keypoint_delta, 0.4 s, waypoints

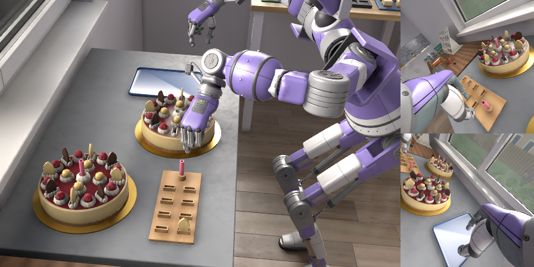R 33 784 1599, 0 100 0, -90 0 -44, 25, tips 15 19 125, 15 75 126, 6 43 74, -10 40 66. L 11 827 1077, 0 100 0, 45 0 89, 14, tips 15 -27 124, 15 -67 126, 7 -43 74, -10 -41 66. Base. Camera 1756, 2 59 81, 100 -4 0

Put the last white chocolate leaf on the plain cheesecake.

R500500500496500498504500502t500500500i500500500m500500499r500500500 L490526352490500499509500501t500500500i500500500m500500500r500500500
